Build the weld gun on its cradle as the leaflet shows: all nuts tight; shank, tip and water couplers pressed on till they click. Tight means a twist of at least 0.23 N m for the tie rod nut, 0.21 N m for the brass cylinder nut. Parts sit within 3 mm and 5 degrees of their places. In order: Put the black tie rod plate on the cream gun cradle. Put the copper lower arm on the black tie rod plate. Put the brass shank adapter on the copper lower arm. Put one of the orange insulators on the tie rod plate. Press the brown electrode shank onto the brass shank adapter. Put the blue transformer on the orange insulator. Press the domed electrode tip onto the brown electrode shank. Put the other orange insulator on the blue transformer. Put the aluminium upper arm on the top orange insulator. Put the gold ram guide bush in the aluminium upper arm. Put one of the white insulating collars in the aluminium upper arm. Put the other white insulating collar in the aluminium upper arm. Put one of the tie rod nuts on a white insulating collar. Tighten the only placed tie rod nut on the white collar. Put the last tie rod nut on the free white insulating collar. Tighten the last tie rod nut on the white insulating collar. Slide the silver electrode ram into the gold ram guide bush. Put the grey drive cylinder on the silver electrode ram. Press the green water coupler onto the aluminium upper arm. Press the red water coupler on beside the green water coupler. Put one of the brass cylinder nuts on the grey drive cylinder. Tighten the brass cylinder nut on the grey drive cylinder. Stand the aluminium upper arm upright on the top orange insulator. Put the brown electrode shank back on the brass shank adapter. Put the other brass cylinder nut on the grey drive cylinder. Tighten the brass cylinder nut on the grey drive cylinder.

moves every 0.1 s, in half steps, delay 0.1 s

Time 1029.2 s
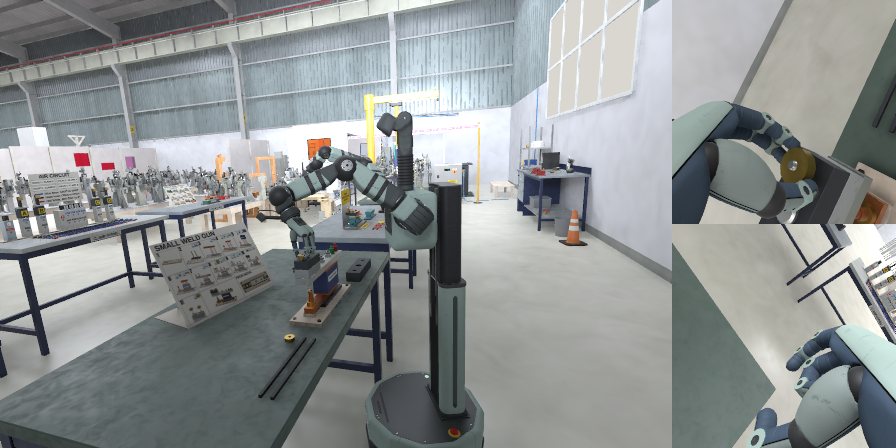C511 R450551700500600500401500516026t513513591i513566591m505537562r492534555e537513710 L471573508500600500423501564025t513481605i520443605m505443605r492466555e510510555

Lt500498500i499500500m501500500
L505502496500524500500t501491498i499503499m500501499r500500499
L505502496501566498500t501489497i499505499m500503498r500500497
L506500497500594500500t500494499i500502500m500503499
L505498498499604502500t500493499i500503500e586428468
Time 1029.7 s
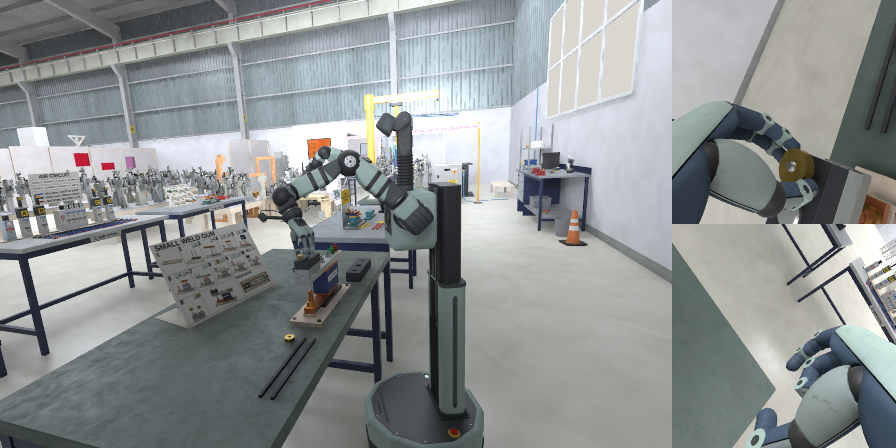C511 R450551700500600500401500516026t513513591i513566591m505537562r492534555e537513710 L471574508501600500439501580024t513480604i520444605m505444605r492466554e515503551

L504498497499608502500t499492498m500503499r500500498
L501500498500606500500t499490498i499505499m500503499r500500498
L501502498500606500500t499489498m500504499r500500498
L503500499500606500500t499489497i499507498m500505498r500500498
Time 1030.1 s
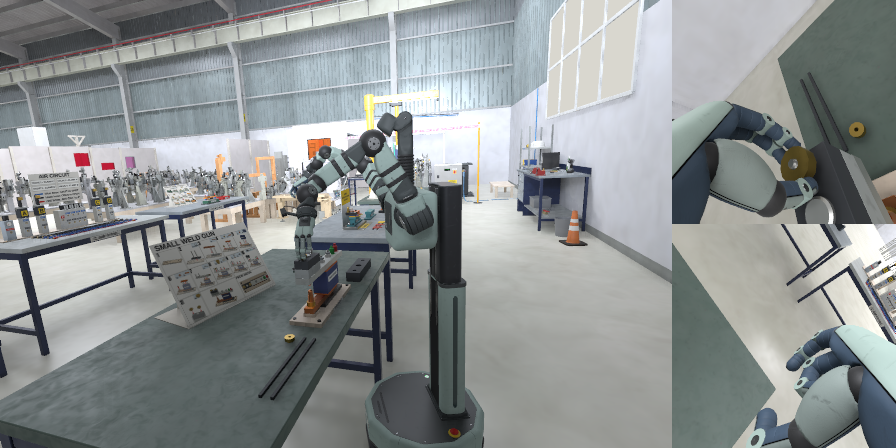C511 R450551699500600500401500516026t513513591i513566591m505537562r492534555e537513710 L471573508501600499515501599023t514479604i520443605m505445605r492466551e534490543

L503500499500592500500t500488497r500500498
L503502499502566501500t500489497i499508498r500499498e542494475
L503502499501548498500e512488542
L502500501501544498500e498490555
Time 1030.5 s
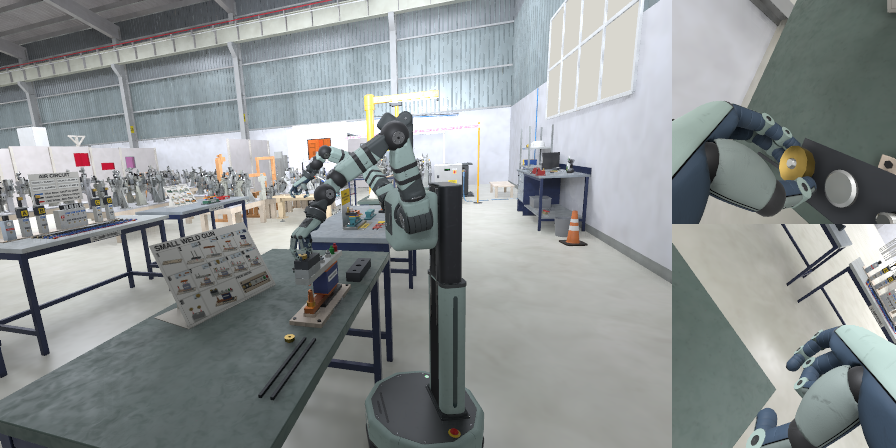C511 R450551699500600500401500516026t513513591i513566591m505537562r492534555e537513710 L471573507500600500573500569022t513478604i520443605m505445604r492466548e549486532

L504498502500542500500e498496526
L504500500500556500500r500499499e502500492
L504500500501582498500e503508454
L504498500501600498500
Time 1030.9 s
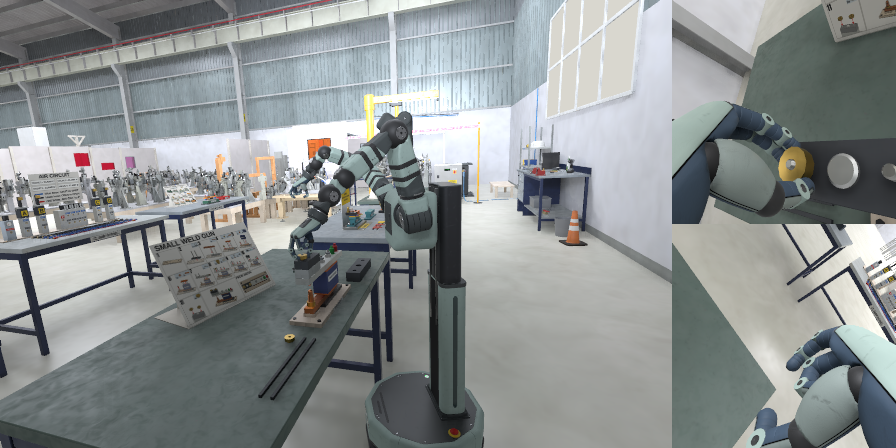C511 R450551699500600500401500516026t513513591i513566591m505537562r492534555e537513710 L471574508501600499593500538022t511478604i520443605m505444605r492465548e550484538

L503500499500606500500
L504500500500608500500
L504498500500608500500t503492498i500507498m500505499r500499500
L504500500501606498500t503491498
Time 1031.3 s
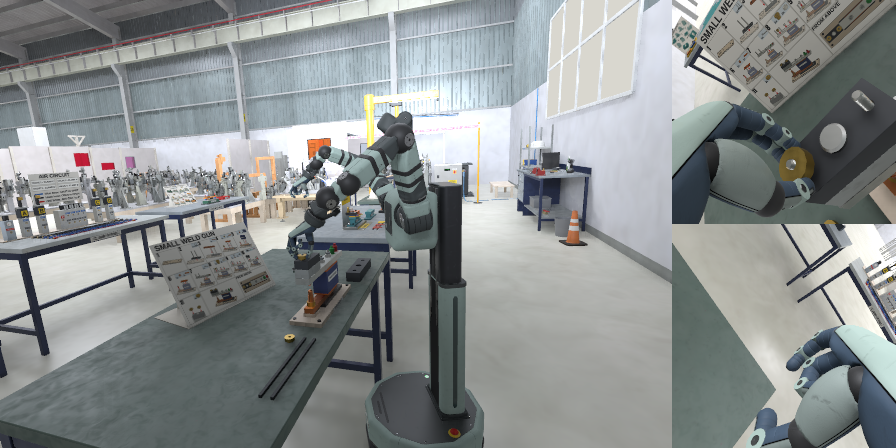C511 R450551699500600500401500516026t513513591i513566591m505537562r492534555e537513710 L471574507500600499593499462022t511478604i520443605m505444605r492465547e550490520

L504500500499606497500t503489497i499508498m500506498
L504500502498608499500
L505500503500608500500
L504500500501606498500i499507498
